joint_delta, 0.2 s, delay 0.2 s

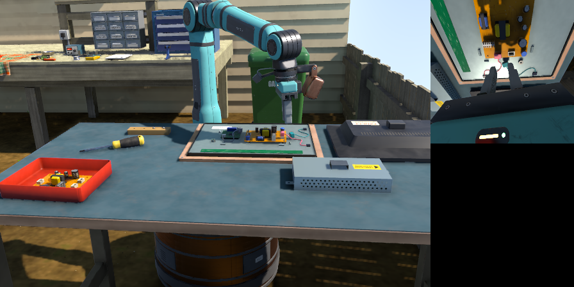R joints -35 -9 112 4 76 -64, 463 303 937, -1 7 -100, -99 -15 0, 25. Base. Camera 1706 240 1296, -93 -12 -33, -12 99 -4

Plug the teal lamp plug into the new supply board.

R502500525550466387500 B500500500
